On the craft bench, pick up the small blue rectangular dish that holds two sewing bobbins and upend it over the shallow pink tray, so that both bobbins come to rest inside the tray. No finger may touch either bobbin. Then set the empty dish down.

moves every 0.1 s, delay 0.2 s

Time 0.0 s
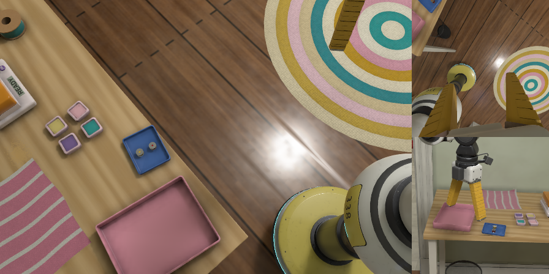C570 R568658375500600500508500600111e619558284

hold
R493504496501502501500
R482509489502504503500
R473514484503506505500
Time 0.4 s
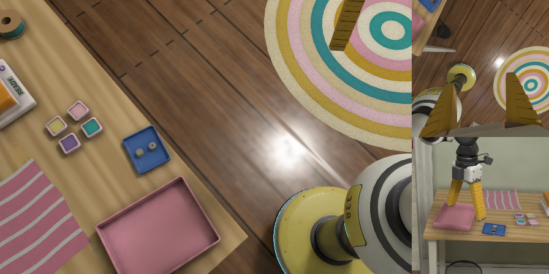C570 R567659374499600501509500600111e619558284

R468517481504508506500
R464519480504509506500
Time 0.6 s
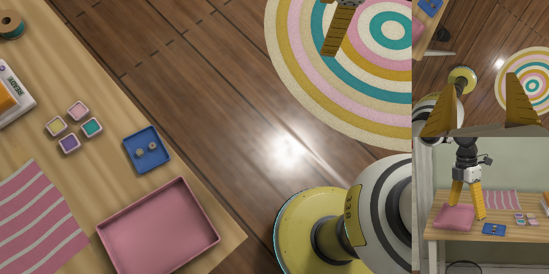C570 R561662371496600503514498599111e619558283

R461520478504510507500
R458522476504510508500
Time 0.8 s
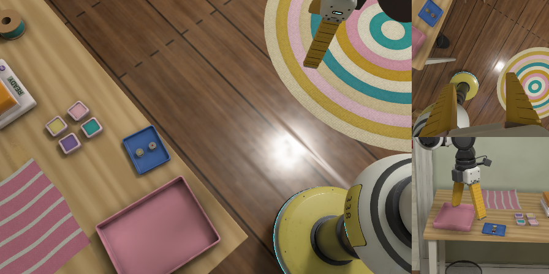C570 R556665368494600506519495598111e619558283

R459522476504510508500
R459522477504510509500
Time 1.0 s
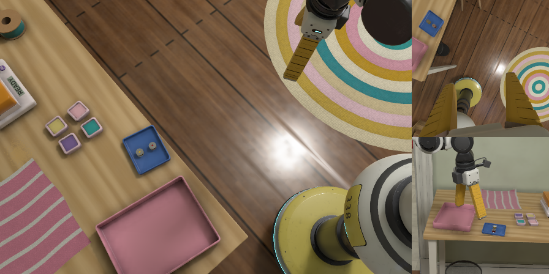C570 R546670363489599510527493596111e618558283

R457523477504510509500
R458523477504510508500
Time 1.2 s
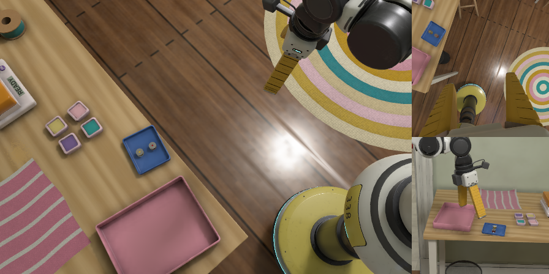C570 R537675357485598515535491593111e616558284

R457523477504510508500
R459523479504510508500
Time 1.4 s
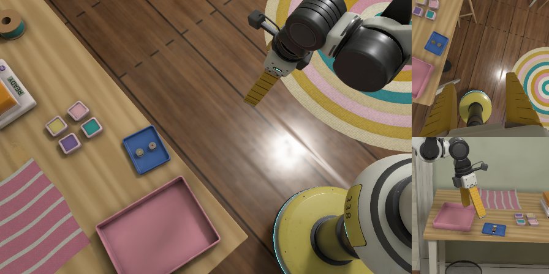C570 R526682351480596521544490589111e610559287

R459523479504510508500
R458524478504510508500
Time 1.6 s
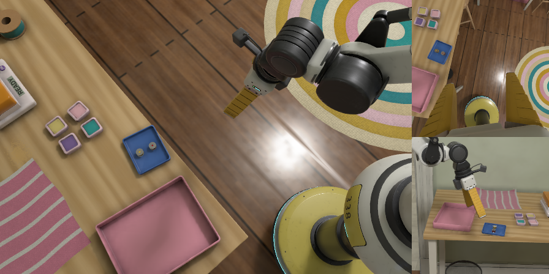C570 R517687347476594526552489585111e603561289

R457525478504510508500
R458524479504510508500
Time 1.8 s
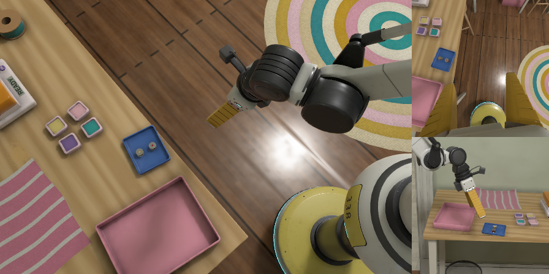C570 R507692342473591532559489580111e594563291

R459524481504509507500
R459525481504509507500
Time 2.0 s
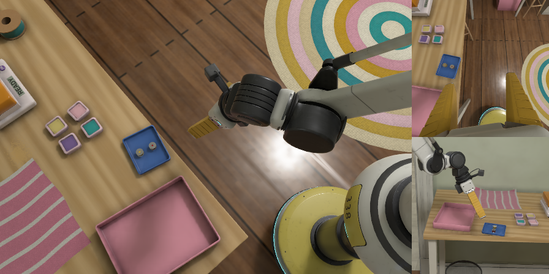C570 R498697337471588537566490575111e584567291

R458527482504510508500
R459528483504510508500
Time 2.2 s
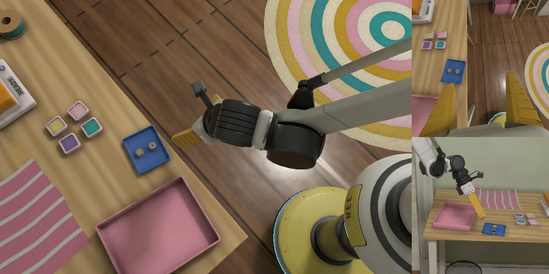C570 R489703333469585543572491569111e574572290

R459528484504510507500
R461529487503510507500
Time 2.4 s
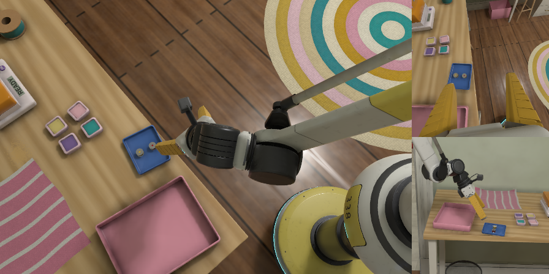C570 R482708330468582547576493565111e569575289

R464529491503509507500
R470527497504507506500
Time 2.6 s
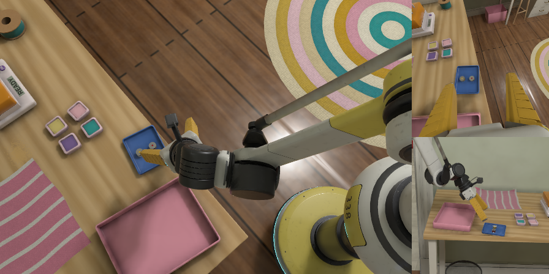C570 R471716327468578553582496556111e554587286

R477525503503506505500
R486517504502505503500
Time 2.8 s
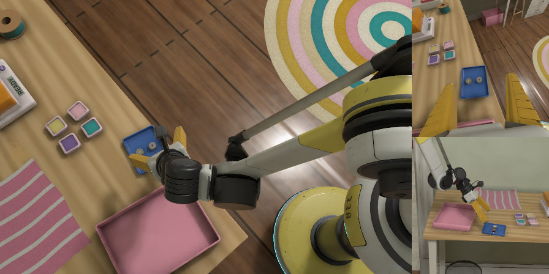C570 R465720326467576556585498552111e551591285

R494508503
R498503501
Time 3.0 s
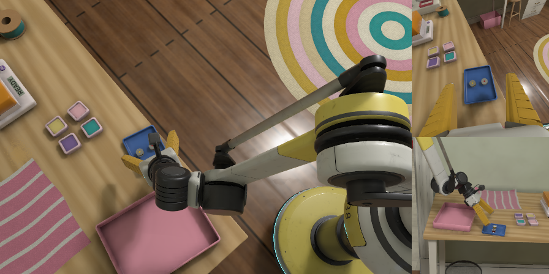C570 R461726327468573560588500548111e543600284

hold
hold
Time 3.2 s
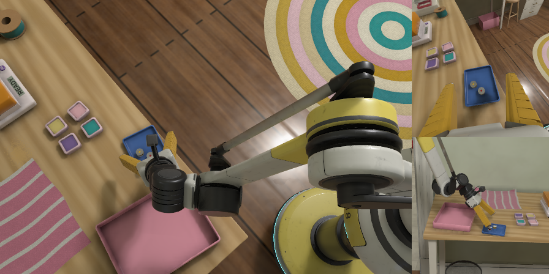C570 R460727327468573560588500547111e543601284

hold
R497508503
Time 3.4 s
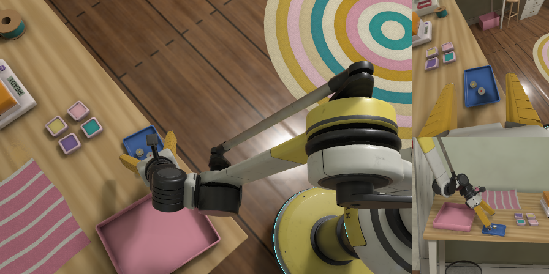C570 R460727327468573560588500547111e543601284

R493516506
R493520506
R495519504500499500500
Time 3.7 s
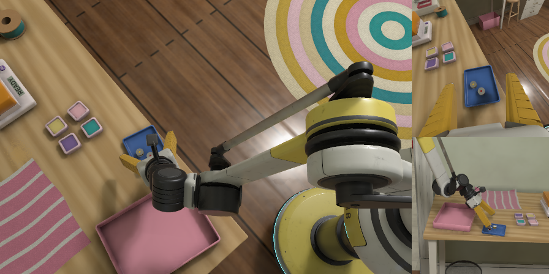C570 R459729328468573560588500547111e541605285

R497517503
R498516502
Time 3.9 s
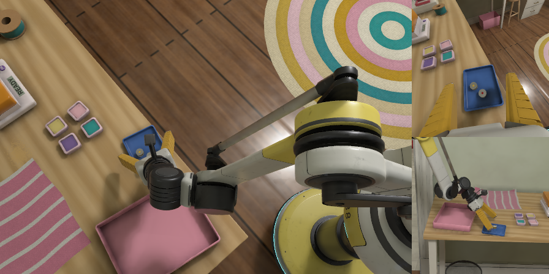C570 R458733329468573560588500547111e540606285

R499512500
R500509500
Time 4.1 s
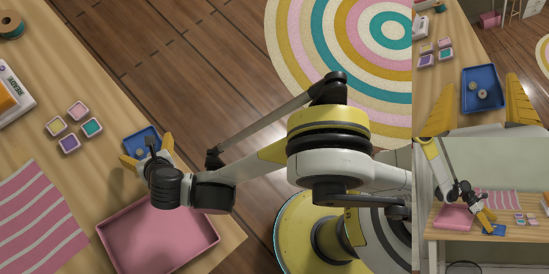C570 R457737330467573560588500548111e537611286

hold
hold
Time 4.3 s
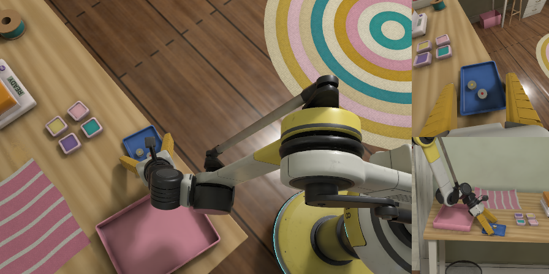C570 R457740330467573560588500548111e537613286

R500500499500500500477
hold
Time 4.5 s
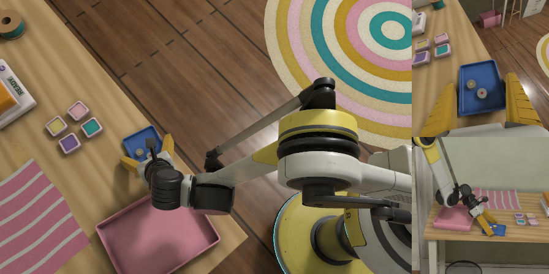C570 R457740330467573560588500548111e536613286

hold
hold
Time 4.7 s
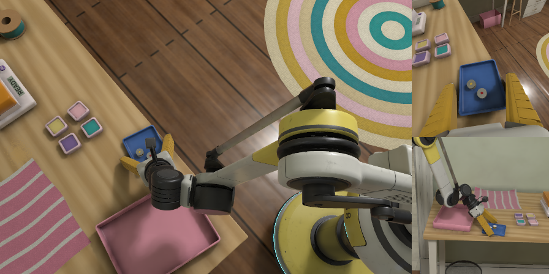C570 R457740330467573560588500548111e536613286

hold
hold
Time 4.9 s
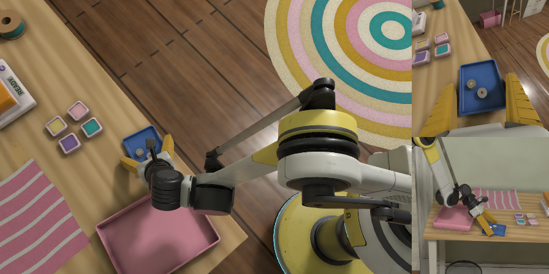C570 R457740330467573560588500548108e536613286

hold
hold
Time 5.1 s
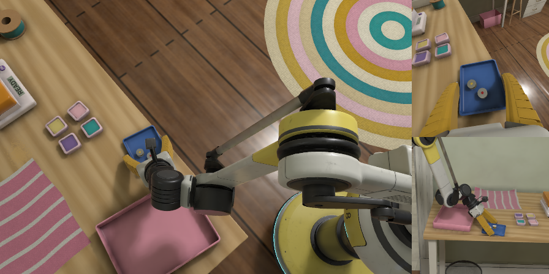C570 R457740330467573560588500548096e536613286

R500493500
R501485499
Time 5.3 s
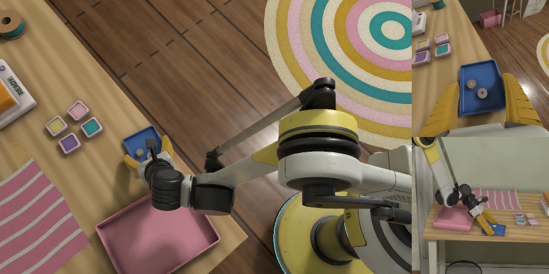C570 R457740330467573560588500548096e536613286

R502478496500501500500
R504474492500502501500
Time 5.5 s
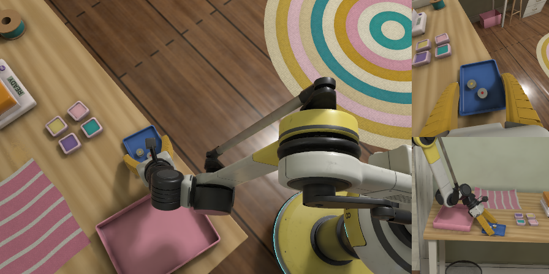C570 R457739330467573560588500548096e537612286

R507475484500503501500
R511476476500505500500
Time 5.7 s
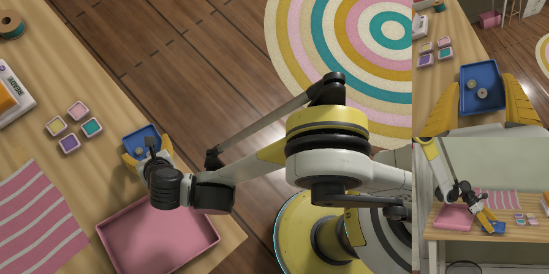C570 R457735329468573560588500548096e539608285

R515481467501507500500
R518488462501507500500
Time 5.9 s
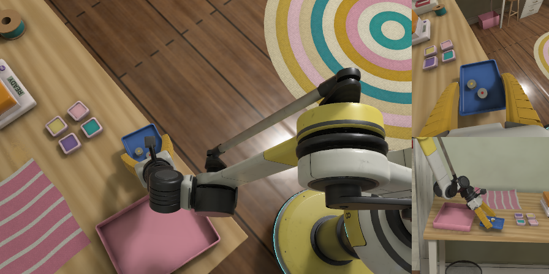C570 R459728324469573561589501545096e543601281

R520493457500508500500
R521497455500509499500
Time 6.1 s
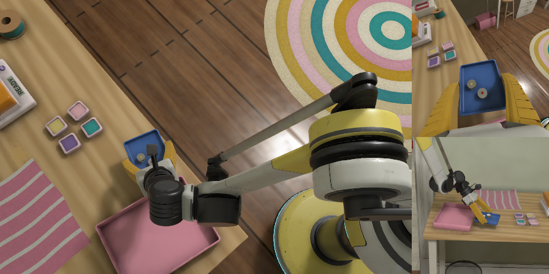C570 R462725319471573562591501541096e544600279

R520501456500509499500
R519503457500508499500
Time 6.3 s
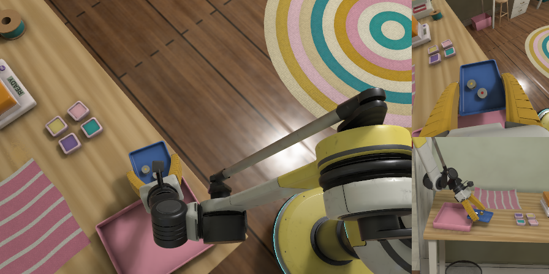C570 R466723310475573564593501536096e545598273

R519505458500508499500
R518506460499507499500
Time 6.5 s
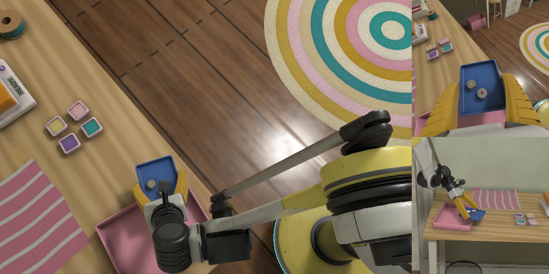C570 R472723298480573566596501529096e546598264

R516506465499506499500
R514505471499506500500
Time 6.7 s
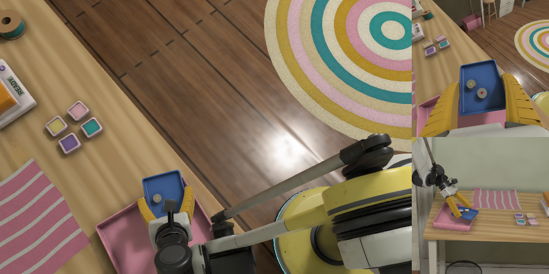C570 R475724291483573567597500525096e546598262

R511505475500505500500
R509504480500503499500
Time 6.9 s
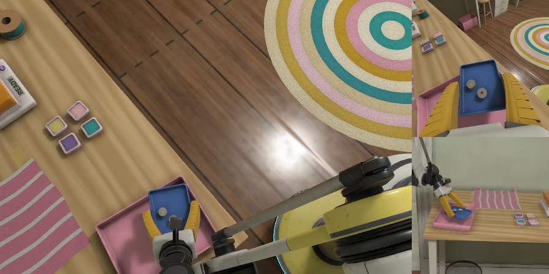C570 R479725281487573567598500519096e547600255

R505502488
R502501496
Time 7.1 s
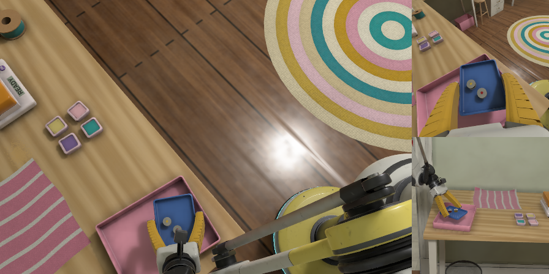C570 R481726277488573568599501517096e547600254

hold
hold
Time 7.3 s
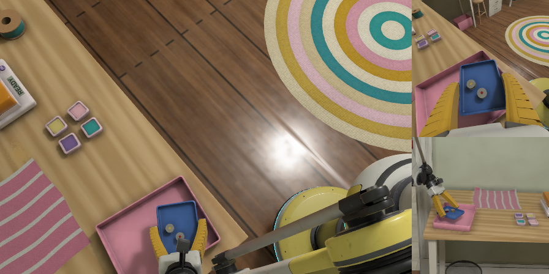C570 R482726274489573568599500516096e548601252

R499497500495502499500
R499494499491505498500
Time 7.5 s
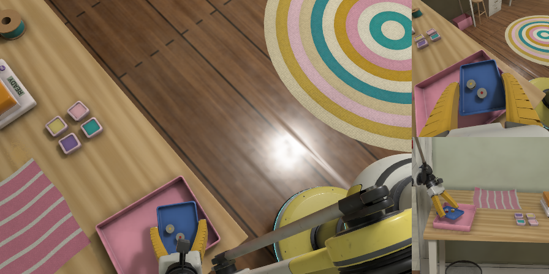C570 R482727274490573568599500515096e548601252

R499492499488506497500
R499492498486506497500
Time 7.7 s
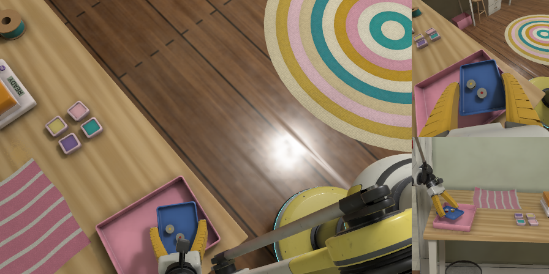C570 R482726274492576564599499513096e548599254

R498492498485507497500
R498492499484507498500
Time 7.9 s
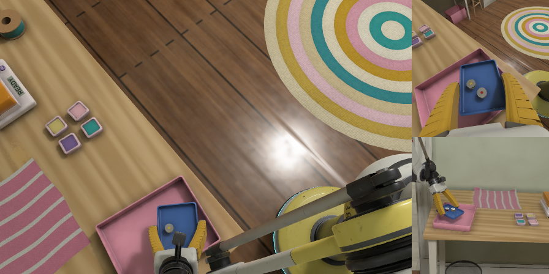C570 R482724274497582557600498509096e550595258

R498493499483507498500
R498493500483507497500
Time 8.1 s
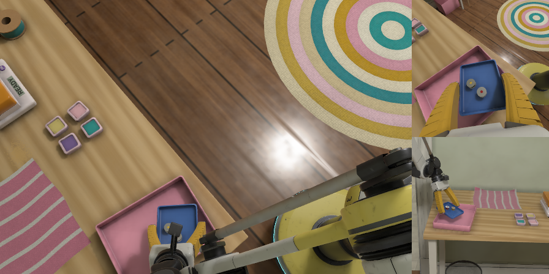C570 R482722273502588548600496503096e551592262

R497493500483507497500
R498494500483507498500
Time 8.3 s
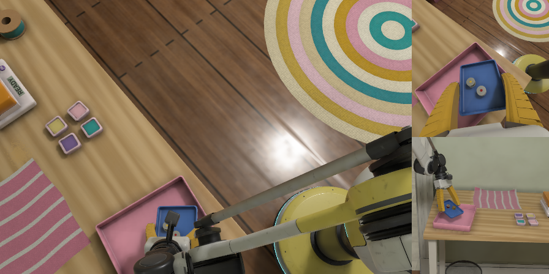C570 R481721273504592539600496500096e552591264

R499494501483507498500
R498494501483507498500
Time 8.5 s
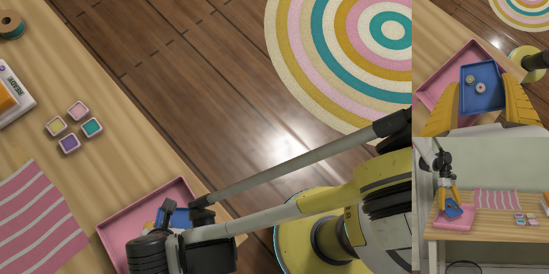C570 R480719273509597524600492494096e553589270

R498495501483507498500
R498496502483507499500
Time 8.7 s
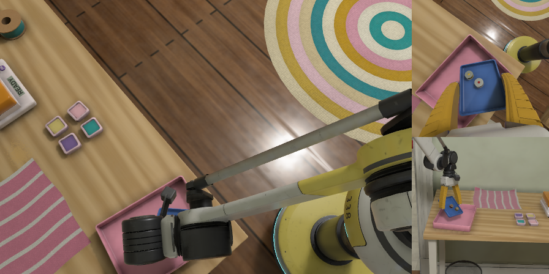C570 R480718273511598514599490491096e553588272

R498496503483507499500
R498496503483507499500
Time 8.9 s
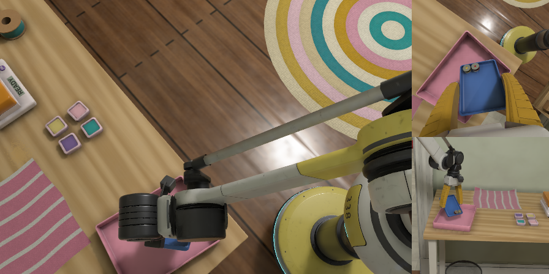C570 R480717273513599497598487486096e553588278

R498497503483507499500
R499497503483507500500
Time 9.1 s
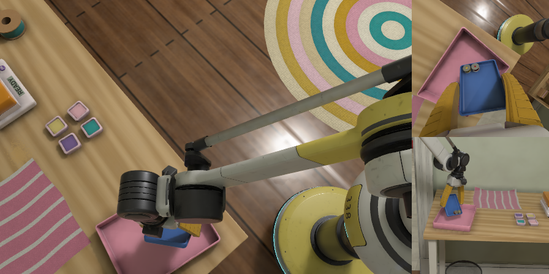C570 R479716274513598484597484483096e553588282

R499497504483507500500
R499498504483506500500
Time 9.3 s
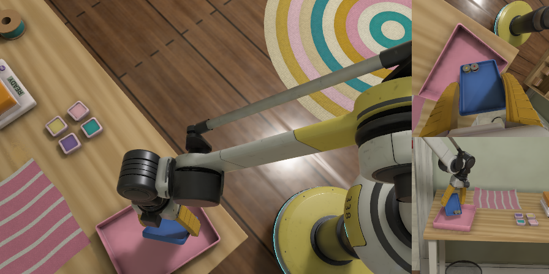C570 R479715274512595471596482480096e553589286

R499498504483506500500
R499498504482506500500
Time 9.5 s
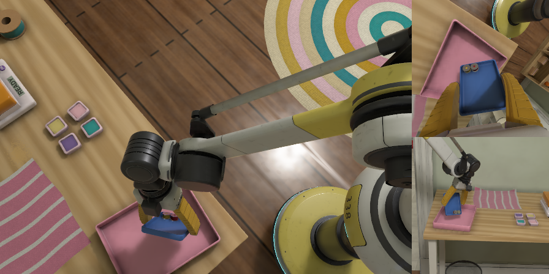C570 R479715275510591459595479477096e552591291

R500499505482506501500
R499499505483506501500
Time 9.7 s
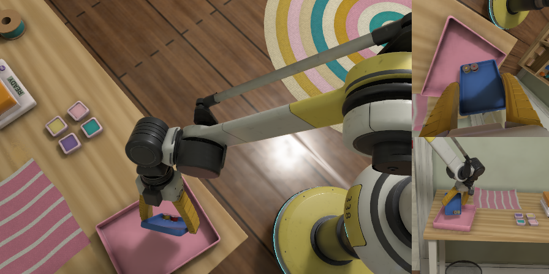C570 R478714276508586450594477476096e551591293

R500499505483506502500
R500500505482506502500
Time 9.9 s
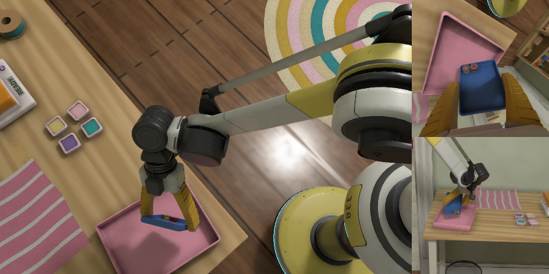C570 R478714277504577436593474475096e549596299

R501500505482505502500
R500500505482505503500
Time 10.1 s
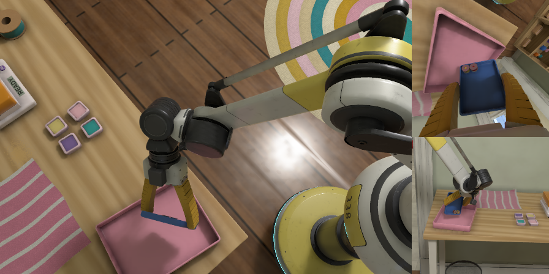C570 R478714278500568427592472474096e548599304

R501501505483505503500
R501501505483505503500
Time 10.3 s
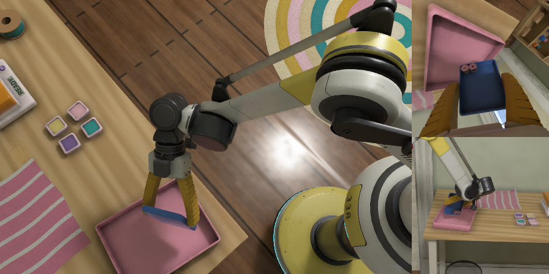C570 R478714279496560420592471474096e547602306

R501502505483505504500
R501503505483504504500
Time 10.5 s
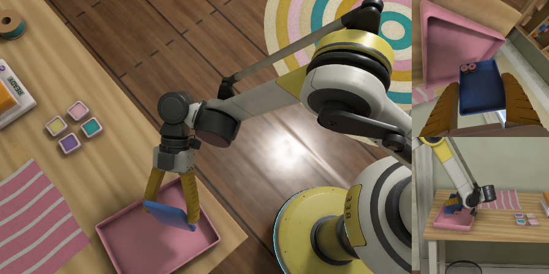C570 R479714280492549413592470474096e546606310

R502504505483504505500
R502504505483504505500
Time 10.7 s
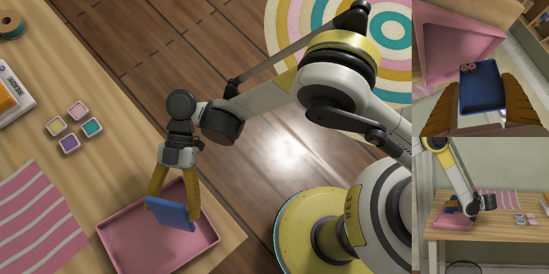C570 R479715281486535407592469474096e544615316

R502504504484504505500
R502505503487503505500
